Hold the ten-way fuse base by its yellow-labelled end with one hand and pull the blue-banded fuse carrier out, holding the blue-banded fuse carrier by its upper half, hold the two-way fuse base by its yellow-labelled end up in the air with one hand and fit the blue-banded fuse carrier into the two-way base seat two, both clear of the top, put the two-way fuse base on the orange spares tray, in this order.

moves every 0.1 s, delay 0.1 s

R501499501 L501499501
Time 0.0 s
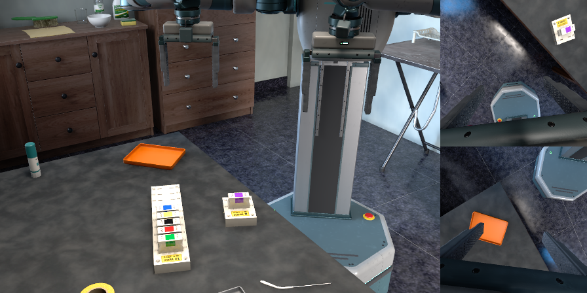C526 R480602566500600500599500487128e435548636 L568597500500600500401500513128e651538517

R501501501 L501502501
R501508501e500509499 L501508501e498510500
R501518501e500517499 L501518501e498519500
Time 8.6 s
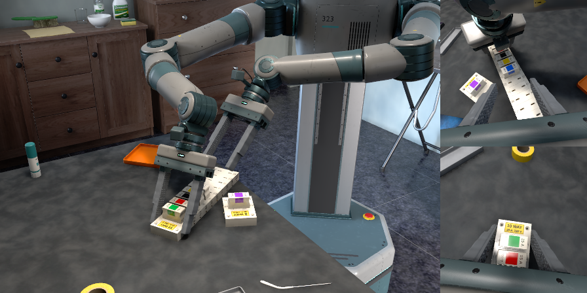C526 R473650464473586457415500552070e459583572 L499632503450571450429500571071e616572525

R499498537501520499500
R500499532501517500500
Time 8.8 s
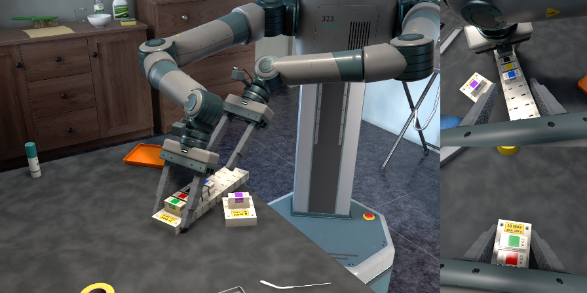C526 R472650470468586460422500562070e458584574 L499632503450571450429500571071e616572525

R501499524501513499500
hold
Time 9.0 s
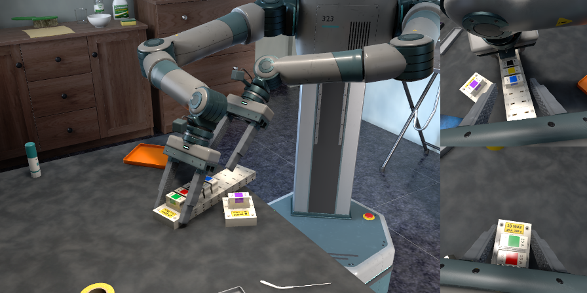C526 R472650474466586463427500568070e457584575 L499632503450571450429500571071e616572525

hold
hold
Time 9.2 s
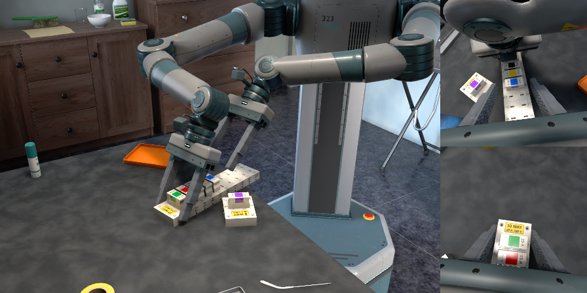C526 R472650476465586464428500570070e457584576 L499632503450571450429500571071e616572525

hold
hold
L495509495
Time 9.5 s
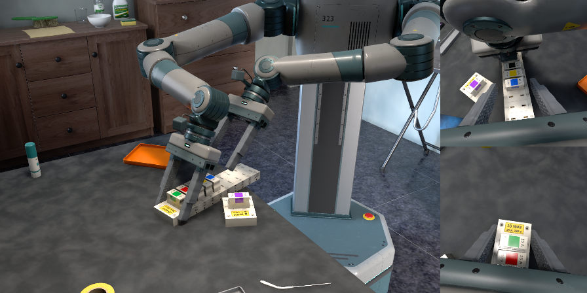C526 R472650476465586464429500570070e457584576 L499632503450571450429500571071e616572525

L490519490500499500500
L488525488
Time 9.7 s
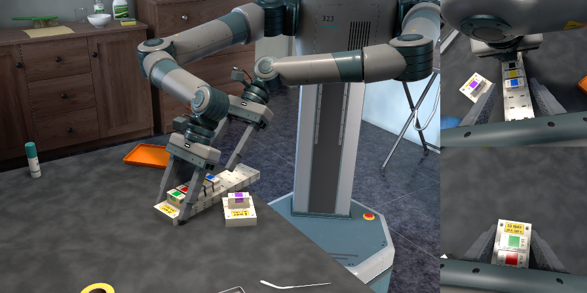C526 R472650476465587464429500570070e457584576 L497634501450571450429500571071e615573526

L489522489
L493515493
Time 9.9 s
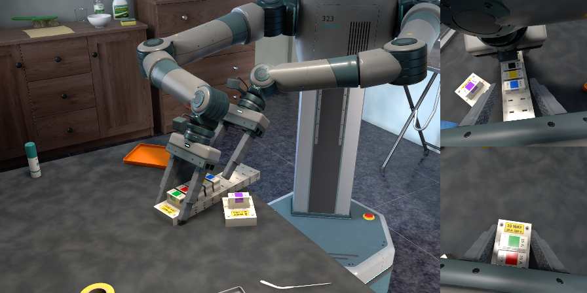C526 R472650476465587464429500570070e457584576 L495638499451571450429500570071e612576527

hold
hold
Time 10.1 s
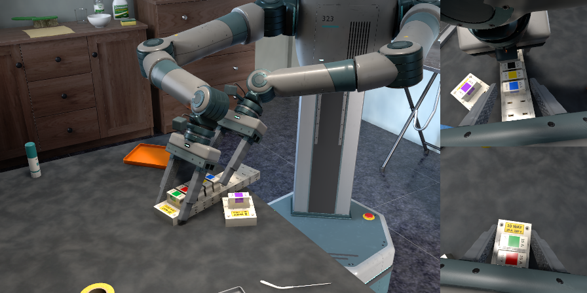C526 R472650476465587464429500570070e457584576 L494640498451571450429500570071e612577528

hold
hold
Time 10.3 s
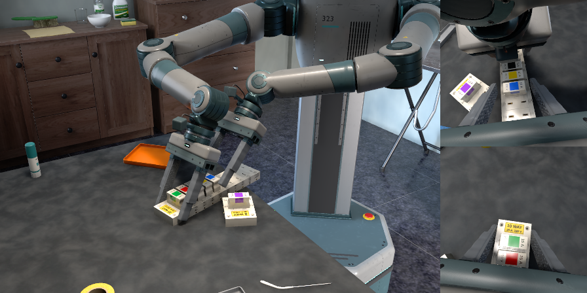C526 R472650476465587464429500570070e457584575 L494640498450571450429500570071e611577528

L501499501500500500460
L501499501500500500460
L501499501500500500460
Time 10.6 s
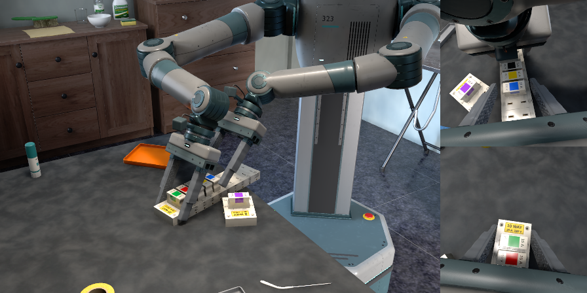C526 R472650476465587464429500570070e457584575 L494640498450571450429500570048e611577528

L502499500500500500490
L502499500500500500490
L502499500500499500490
hold
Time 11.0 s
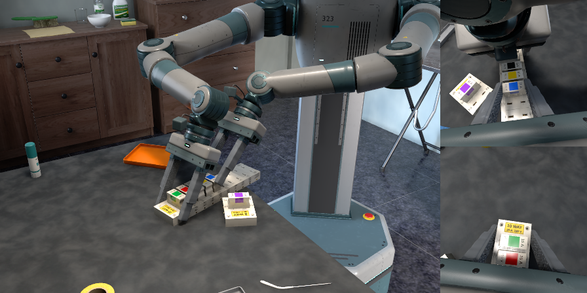C526 R472650476465587464429500570070e457584575 L494640498451571450429500570047e611577528

hold
L502498500500500501500
L502497500502500502500
L503495499504500504500
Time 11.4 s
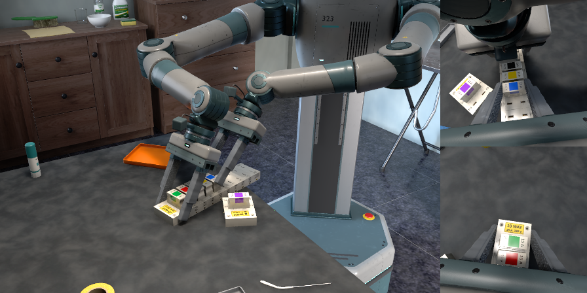C526 R472650476465587464429500570070e457584575 L494640498450571450429500570047e612577528

L503494499504500505500
L502493500503499504500
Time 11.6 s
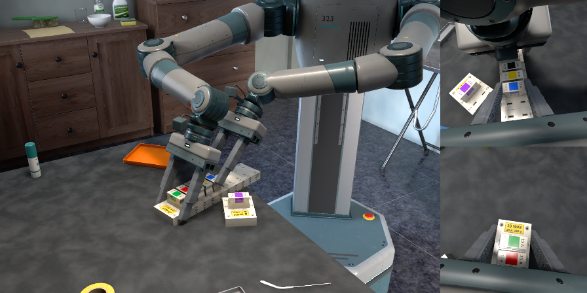C526 R472650476465587465429500570070e457584575 L494640498449571451429498570047e613578527

L501493501498499498500
L499493503493499493500
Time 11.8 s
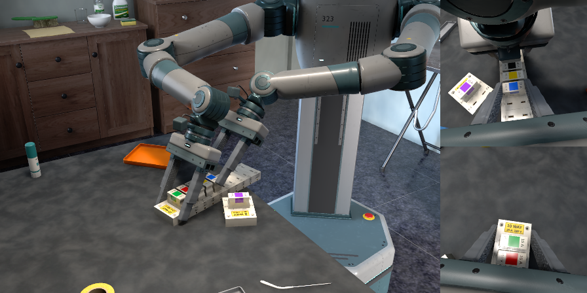C526 R472650476464587465429500571070e457584575 L495640498448571452429495570047e614578527

L498492503491499492500e481493510
hold
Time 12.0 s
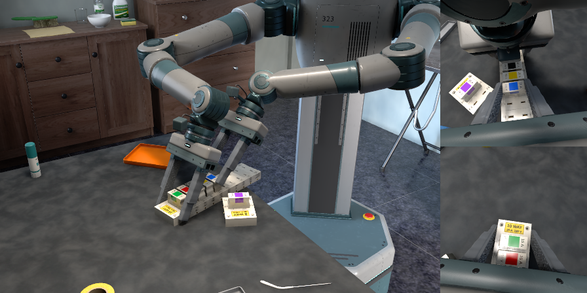C526 R473650476465587465429500570070e457584575 L494640498451572450429501570047e610576529

L501492500500500502500
L504492498506500508500
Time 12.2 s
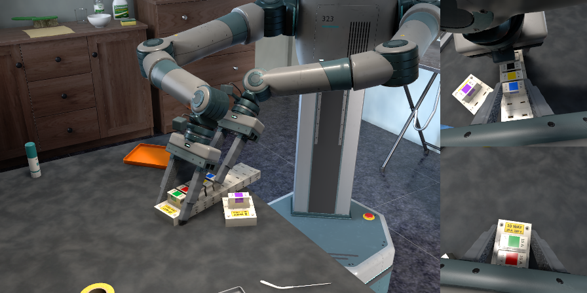C526 R472650476466587465429501570070e457584575 L494640498454572448429505570047e609576529

R502499501 L504492498507500510500
R502499501499500501500 L503492499
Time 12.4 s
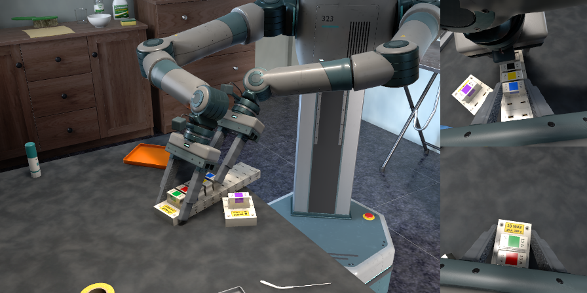C526 R472650476465587465429500571070e457584575 L494639498451572451429499570047e613577528

L501492501498499501500
R501499502 L499491503493499495500
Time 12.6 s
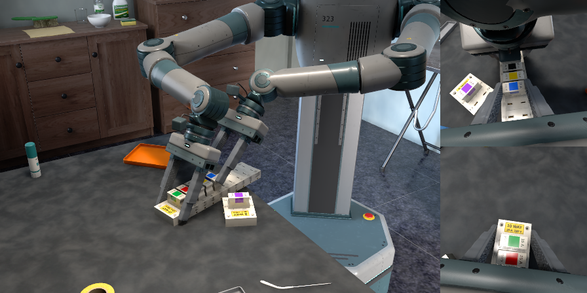C526 R472650476465587465429500571070e457584575 L495639498448571453429495570047e614578527

L499491503492499494500
L500492503
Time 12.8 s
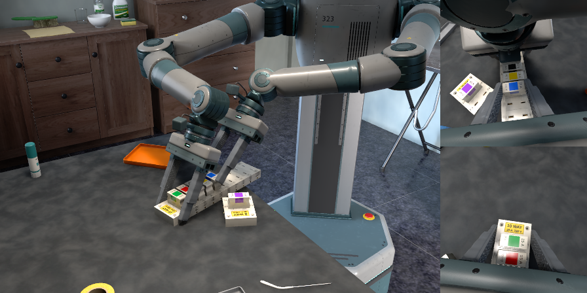C526 R472650476465587464429500570070e457584576 L494638498451571450429500570047e611576528

L502495501499500500500
L502495501502500502500
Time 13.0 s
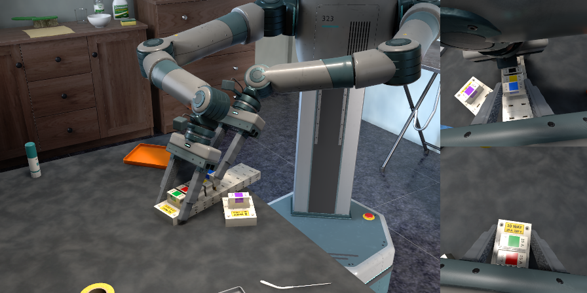C526 R472650476464586464429500571070e457584576 L494636498452570448428503570047e610575529

L502495500
hold
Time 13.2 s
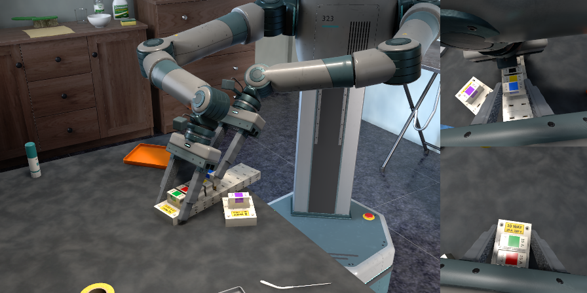C526 R472650476465586464429500571070e457584576 L494636498451571449428501570047e611575528

hold
hold
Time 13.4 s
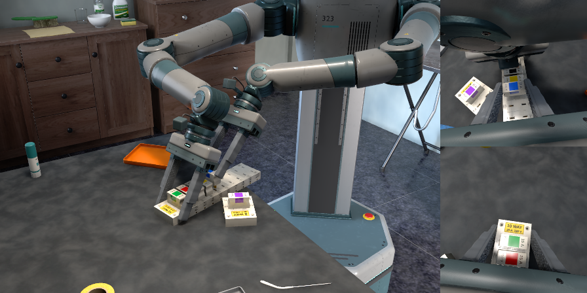C526 R472650476465586464429500571070e457584576 L494636498451571449428500570047e611575528

L507487507
R501499499 L514476512500501501500
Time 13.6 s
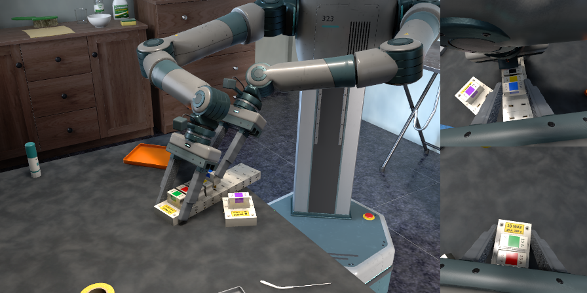C526 R472650476465586464429500570070e457584575 L494635498451571449428500570047e612574528

R501498492500495500500 L523462515500502501500
R501498483500491500500 L529454513499505502500
